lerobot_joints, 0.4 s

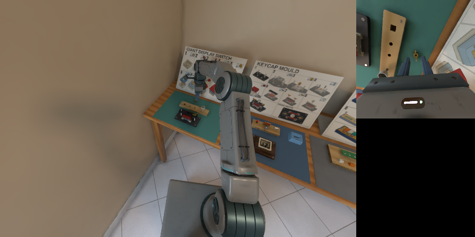R joints -2 56 17 59 -15 68 105, 714 121 40, -1 0 -100, 100 5 -1, 30. Torso joints 450. Base. Camera 1 160 635, 64 8 -76, 13 -99 0
{"j1.pos": -2.2, "j2.pos": 55.5, "j3.pos": 17.2, "j4.pos": 58.9, "j5.pos": -14.7, "j6.pos": 68.2, "j7.pos": 104.9, "grip.pos": 27, "t1.pos": 449.6, "forward.pos": 0.0, "left.pos": 0.0, "turn_left.pos": 0.0}

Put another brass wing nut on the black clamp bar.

{"j1.pos": -2.3, "j2.pos": 55.7, "j3.pos": 17.1, "j4.pos": 59.4, "j5.pos": -14.8, "j6.pos": 67.4, "j7.pos": 105.1, "grip.pos": 27, "t1.pos": 449.5, "forward.pos": 0.1, "left.pos": 0.0, "turn_left.pos": 0.0}
